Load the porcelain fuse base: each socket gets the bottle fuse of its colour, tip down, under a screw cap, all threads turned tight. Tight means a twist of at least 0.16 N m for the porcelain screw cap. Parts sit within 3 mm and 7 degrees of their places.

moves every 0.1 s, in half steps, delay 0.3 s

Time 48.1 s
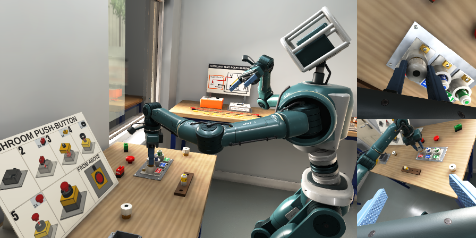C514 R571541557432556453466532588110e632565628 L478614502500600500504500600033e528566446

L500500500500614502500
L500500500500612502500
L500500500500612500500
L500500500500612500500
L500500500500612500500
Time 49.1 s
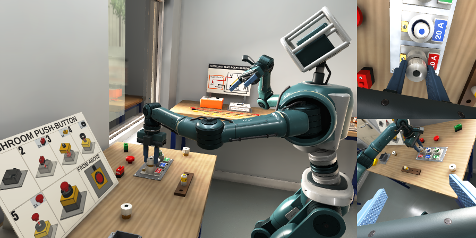C514 R571541557432556453466532588110e632565628 L478614502500600500585500447033e527562445

L498500500500612502500
L498500500500610502500
L498500500500592502500
L498500500500570500500
L498500500500540500500
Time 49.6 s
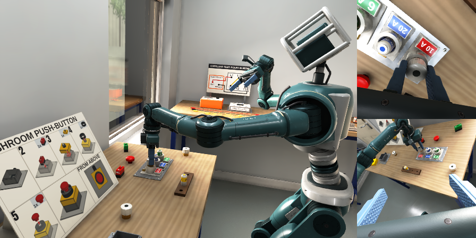C514 R571541557432556453466532588110e632565628 L478615502500600500497500400033e527561445

hold
hold
hold
L498500500500488502510
L498500500500472502509
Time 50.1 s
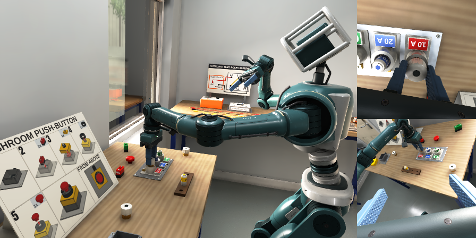C514 R571541557432556453466532588110e632565628 L478615502501600500464500407033e527561445

L500500500500438500500
L500500500500404500500
L500500500500390500500
L500500500500388500500
L500500500500388500500
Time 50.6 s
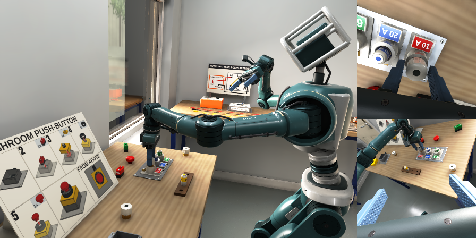C514 R571541557432556453466532588110e632565628 L478615502500600500508500400042e527561445

L500500500500388500500
L502500500500388500500
L502500500502388500500e502514500
L500500500502388500500
L500502500500388500500
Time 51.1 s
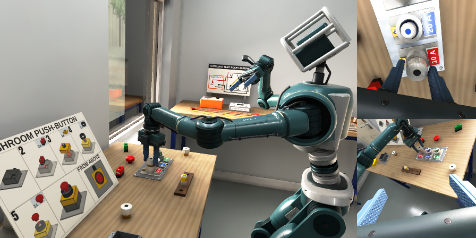C514 R571541557432556453466532588110e632565628 L478615502500600499590500456042e527562445

L500500500498386500500
L500500500500386500500
L500500500500388500500
L500500500500388500500
L500500502500388500500
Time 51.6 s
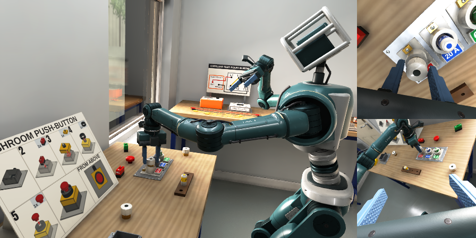C514 R571541557432556453466532588110e632565628 L478615502500600500583500556042e528565446

L500500500500388500500
L500500500500388500500
L500500500500388500500
L500500500500388500500
L500500500500388500500
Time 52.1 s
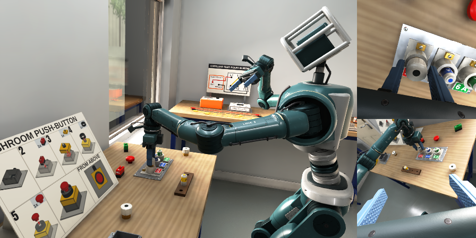C514 R571541557432556453466532588110e632565628 L478615502500600500493500600042e528567446

L500500500500394500500
L500500500500408500483
L500500500500446500500
L500500500500486500500
L500500500500522500500
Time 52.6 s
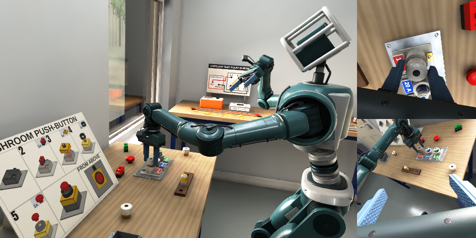C514 R571541557432556453466532588110e632565628 L478614502500600500414500550042e529569447

L500500500500548500500
L500502500500576500500
L500502500500600500500
L500502500500610500500
L500500500500612500500
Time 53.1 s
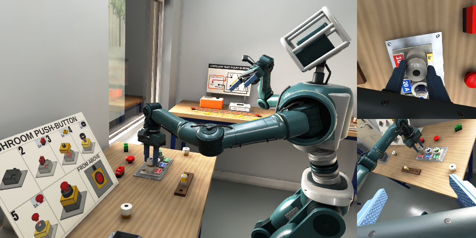C514 R571541557432556453466532588110e632565628 L478615502500600500430500571033e528568446

L500500500500612500500
L500500500500612500500
L500500500500614500500
L500500500500612500500
L500500500500612500500
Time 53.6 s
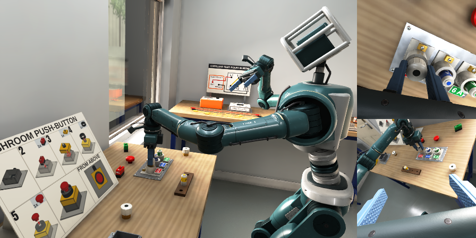C514 R571541557432556453466532588110e632565628 L478615502500600500525500597033e528566446

L500500500500612500500
L500500500500614502500
L500500500500614502500
L500500500500612500500
L500500500500612500500
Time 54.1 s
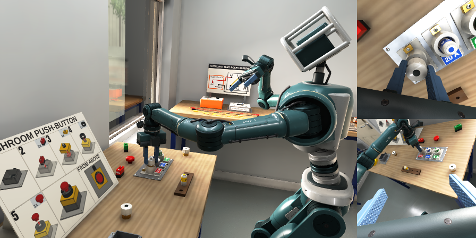C514 R571541557432556453466532588110e632565628 L478615502500600500596500527033e528564445

L500500500500612502500
L500500500500612502500
L500500500500614500500
L500500500500614500500
L500500500500612502500
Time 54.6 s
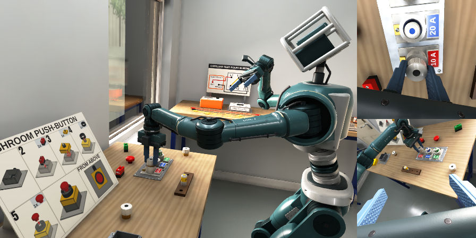C514 R571541557432556453466532588110e632565628 L478615502500600500572500431033e527562445

L500500500500608500500
L500500500500592500500
L500500500500570500500
L500500500500540500500
hold
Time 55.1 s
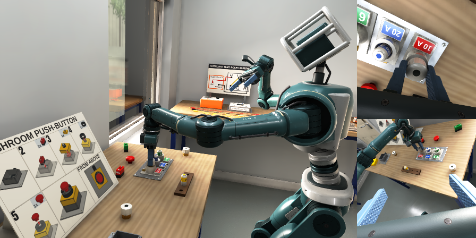C514 R571541557432556453466532588110e632565628 L478615502500600500482500402033e527561445

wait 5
L500502500
hold
hold
L500502500500534500500
L500502500500562500500
L500502500500548500500
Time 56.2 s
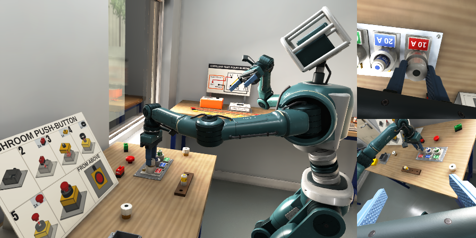C514 R571541557432556453466532588110e632565628 L478615502500600500465500406033e527561445

L500502500500520500500
hold
hold
L500502500500490500510
L500502500500474500509
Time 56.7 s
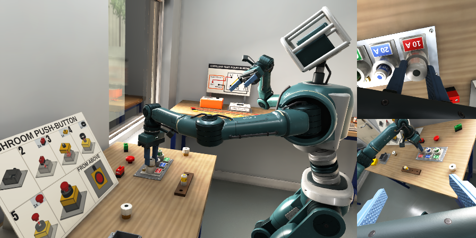C514 R571541557432556453466532588110e632565628 L478615502500600500439500421033e527560445

L500502500500440500500
L500498500500406500500
L500498500500390500500
L500500500500388500500
L500500500500388500500
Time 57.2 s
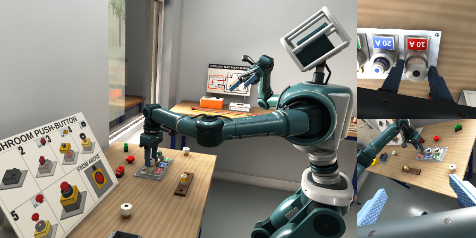C514 R571541557432556453466532588110e632565628 L478615502500600500478500403042e527561445

L500500500500388500500
L500500500500388500500
L500502500500390500500e502514502
L500500500500398500500
L500500500500412500500
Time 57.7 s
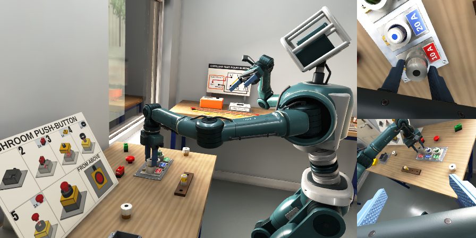C514 R571541557432556453466532588110e632565628 L478615502500600500573500432042e527562445

L500500502500448502500
L500500502500482500500
L500500500
L500500500500500500483
hold
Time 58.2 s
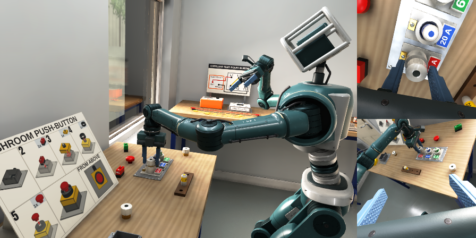C514 R571541557432556453466532588110e632565628 L478615502500600500599500487042e528564445

hold
hold
L500500500500508500500
L500500500500546500500
L500500500500584500500
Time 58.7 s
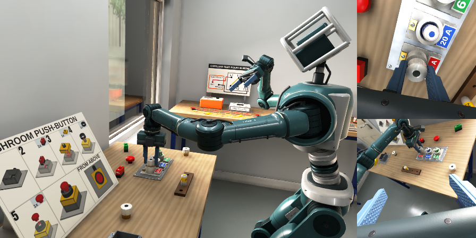C514 R571541557432556453466532588110e632565628 L478615502500600500599500487033e528564445

L500500500500584500500
L500500500500560500490
L500500500500534500500
L500500500500514500500
hold
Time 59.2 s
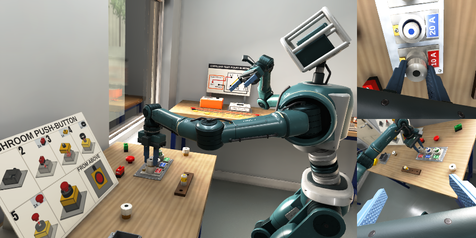C514 R571541557432556453466532588110e632565628 L478615502500600500578500438034e527563445

hold
hold
hold
L500500500500502500513
hold
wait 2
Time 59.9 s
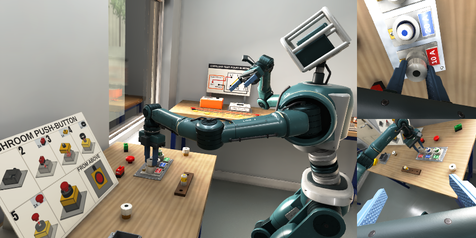C514 R571541557432556453466532588110e632565628 L478615502500600500575500434037e527563445

L500488500500488500506
L500464498500470500500
L496450480500450500500
L493456450500436500500
L489472421500432500500
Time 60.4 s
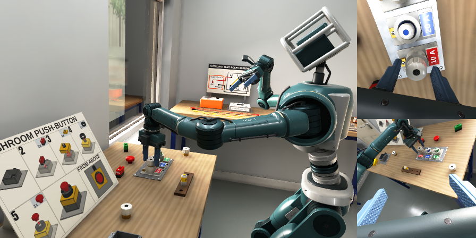C514 R570541557432556453466532588110e632565628 L478612502500600500581500441052e527562445

L487486406500436500500
L488496400500442500500
L488500398500444500500
L488502398500444500500
L486500399500444500500
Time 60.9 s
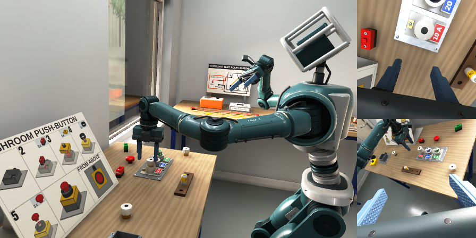C514 R571541557432556453466532588110e632565628 L475605482500600500600500496052e530559430

L486500401500444500500
L488500400500444500500
L488500398500444500500
L486500399500444500500
L487512405498446500500
